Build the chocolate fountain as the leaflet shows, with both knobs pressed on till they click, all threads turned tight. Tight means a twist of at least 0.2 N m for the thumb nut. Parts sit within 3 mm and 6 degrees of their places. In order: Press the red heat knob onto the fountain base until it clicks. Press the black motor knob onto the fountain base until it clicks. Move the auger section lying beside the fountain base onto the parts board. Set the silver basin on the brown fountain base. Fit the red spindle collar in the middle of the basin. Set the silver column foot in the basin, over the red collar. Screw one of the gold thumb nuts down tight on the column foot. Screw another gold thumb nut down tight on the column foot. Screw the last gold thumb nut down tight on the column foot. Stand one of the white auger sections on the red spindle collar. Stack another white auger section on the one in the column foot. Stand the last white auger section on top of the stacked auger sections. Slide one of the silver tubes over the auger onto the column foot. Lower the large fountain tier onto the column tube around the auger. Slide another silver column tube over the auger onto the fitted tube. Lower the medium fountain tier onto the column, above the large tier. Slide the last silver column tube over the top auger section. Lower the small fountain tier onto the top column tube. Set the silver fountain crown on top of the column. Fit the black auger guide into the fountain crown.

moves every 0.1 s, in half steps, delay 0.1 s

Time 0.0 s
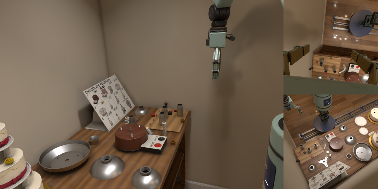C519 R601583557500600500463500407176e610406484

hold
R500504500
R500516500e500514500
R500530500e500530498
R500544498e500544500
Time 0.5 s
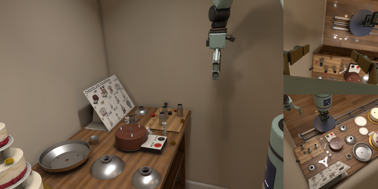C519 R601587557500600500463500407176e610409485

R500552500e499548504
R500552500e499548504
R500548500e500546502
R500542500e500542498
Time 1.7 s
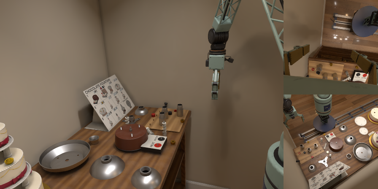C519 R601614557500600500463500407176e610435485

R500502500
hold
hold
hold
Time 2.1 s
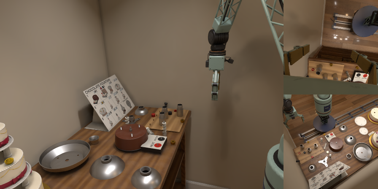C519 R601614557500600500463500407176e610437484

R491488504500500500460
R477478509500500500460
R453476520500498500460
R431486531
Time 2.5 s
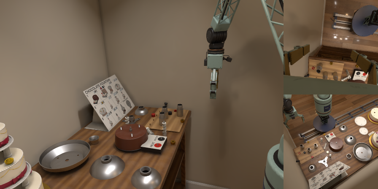C519 R598611558500600500464500407170e609437483

R410498541500498500460
R403508543500498500460
R399514545500498502460
R399518545500496502460
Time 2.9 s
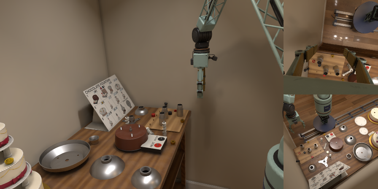C519 R577612567501600499465500406106e597442489

R399520545503496504460
R399526545503496504460
R401528543503498504466
R401530545503498504500
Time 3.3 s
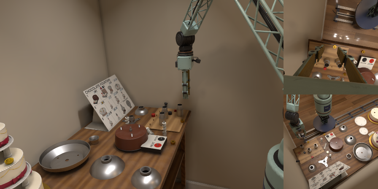C519 R556616576501600499467500406048e584451496

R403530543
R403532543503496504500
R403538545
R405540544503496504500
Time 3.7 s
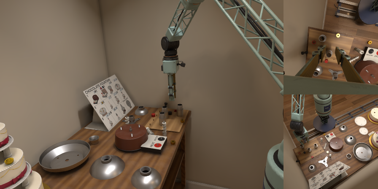C519 R535623585502600499469499405043e572463504

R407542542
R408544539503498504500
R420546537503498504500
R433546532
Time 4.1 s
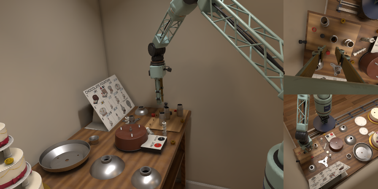C519 R518631592502600498470499404043e562474509

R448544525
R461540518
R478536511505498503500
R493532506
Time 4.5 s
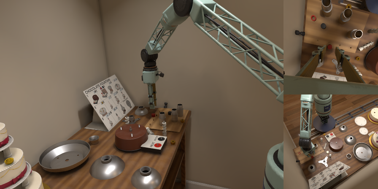C519 R507639597502600499471499404043e554486514

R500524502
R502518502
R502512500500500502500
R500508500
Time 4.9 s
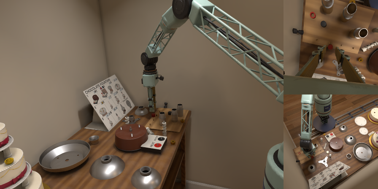C519 R507644597500600500472500404043e553489516

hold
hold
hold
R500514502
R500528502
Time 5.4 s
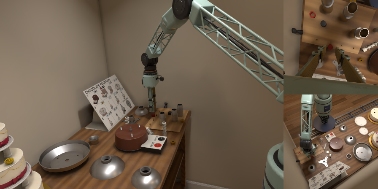C519 R507645597500600500472500404043e553489516

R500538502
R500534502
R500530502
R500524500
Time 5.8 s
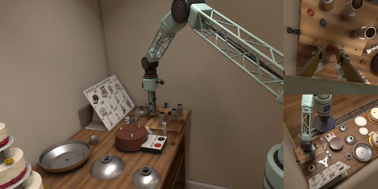C519 R507653598500600500472500404043e552494518

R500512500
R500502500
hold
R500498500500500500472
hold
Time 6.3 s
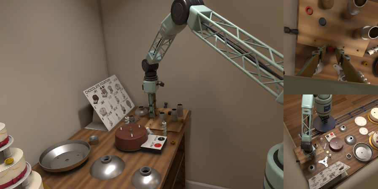C519 R507655598500600500472500404043e552495519

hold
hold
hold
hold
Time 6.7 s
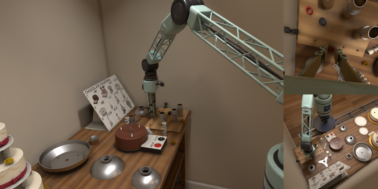C519 R507654598500600500472500404027e552495519

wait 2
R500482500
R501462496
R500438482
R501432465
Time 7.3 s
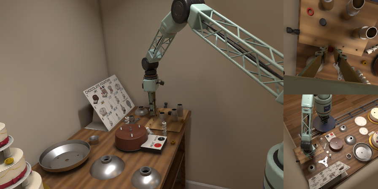C519 R507651598500600500472500404026e552492518

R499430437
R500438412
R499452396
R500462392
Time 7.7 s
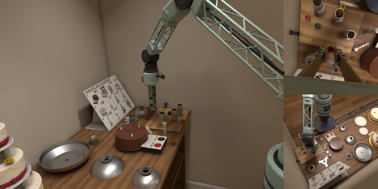C519 R507637586499600502472501404026e554476507

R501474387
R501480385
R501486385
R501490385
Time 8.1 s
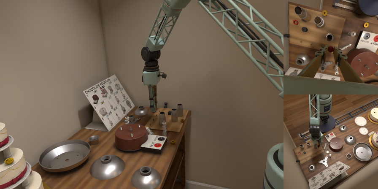C519 R508630559499600502472502404026e555459489

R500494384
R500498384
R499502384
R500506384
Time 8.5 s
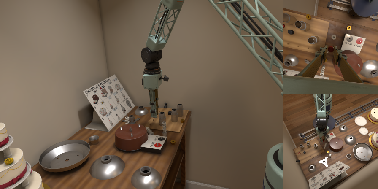C519 R508629538500600502472502404026e554452479

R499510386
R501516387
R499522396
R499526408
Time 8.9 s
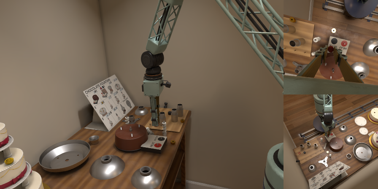C519 R508631514500600502472502404026e551446468

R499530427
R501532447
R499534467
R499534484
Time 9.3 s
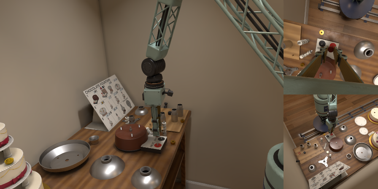C519 R508637497500600501472501404026e545447463

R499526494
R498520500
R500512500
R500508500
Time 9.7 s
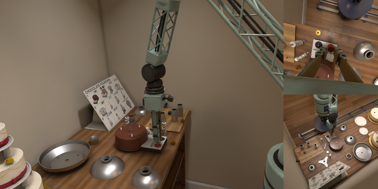C519 R508642496500600500472500404026e543449465

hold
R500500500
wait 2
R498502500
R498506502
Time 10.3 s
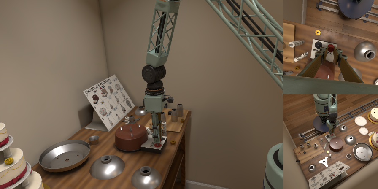C519 R508643496500600500472500404026e542450466

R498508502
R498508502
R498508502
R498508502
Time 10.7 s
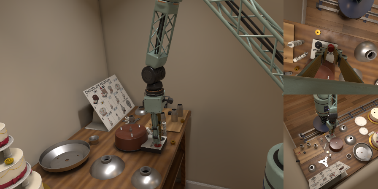C519 R508645496500600500472500404026e541451467

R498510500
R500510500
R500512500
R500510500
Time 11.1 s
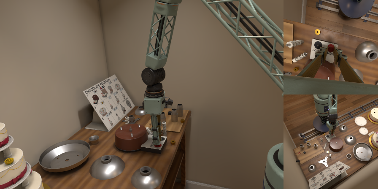C519 R508647497500600500472500404026e540452468

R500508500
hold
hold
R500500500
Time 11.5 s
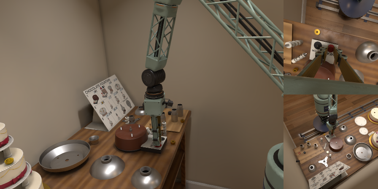C519 R508648497500600500472500404026e539453468

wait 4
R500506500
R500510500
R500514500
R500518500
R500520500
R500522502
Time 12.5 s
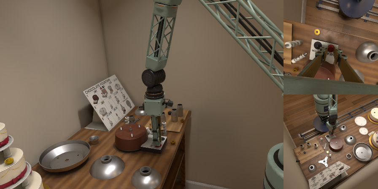C519 R508648496500600500472500404026e539454468

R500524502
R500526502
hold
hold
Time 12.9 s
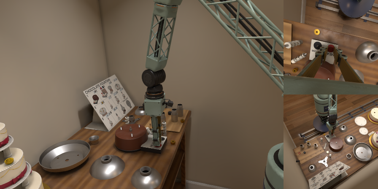C519 R508648496500600500472500404027e539454469

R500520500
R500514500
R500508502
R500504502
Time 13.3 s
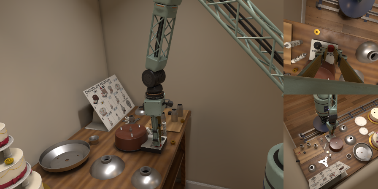C519 R508648496500600500472500404026e539454468

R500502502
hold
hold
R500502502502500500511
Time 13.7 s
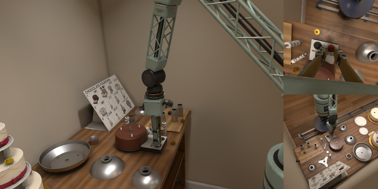C519 R508648496500600499472499404026e539454469

hold
hold
hold
R500490500
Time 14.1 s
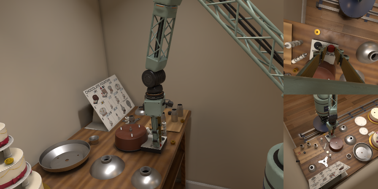C519 R508649497500600500472500404038e539454469

R500474500
R502454508
R507440523
R514436548
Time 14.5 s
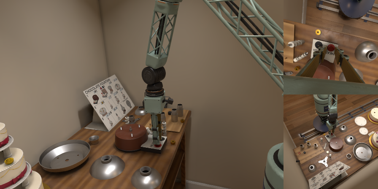C519 R508644497500600501472501404038e542450466

R521444573
R525456593
R529468602
R530476608500500500505
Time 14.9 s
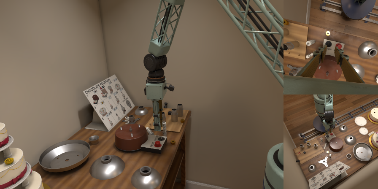C519 R512631511500600500472500404038e553445468

R531484610
R532490608
R532496608
R531500610
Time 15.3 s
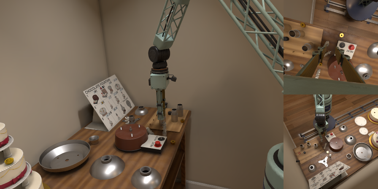C519 R519627536499600498472498404043e561449481

R530502608
R530506608
R530508608
R530514608
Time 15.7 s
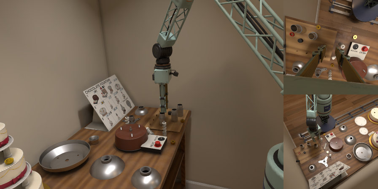C519 R524627556499600498472498404043e565454490

R530516606
R530518606
R530524606
R528528598
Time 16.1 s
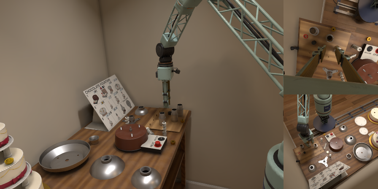C519 R531630581500600498472498404043e569467506

R524530589
R521532571
R516534556
R510536537
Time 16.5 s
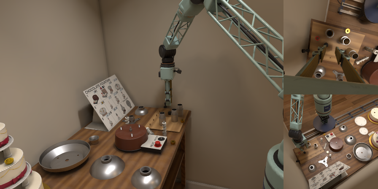C519 R536636598500600498472498404043e572477517

R504536520
R501530506
R500524502
R500514500
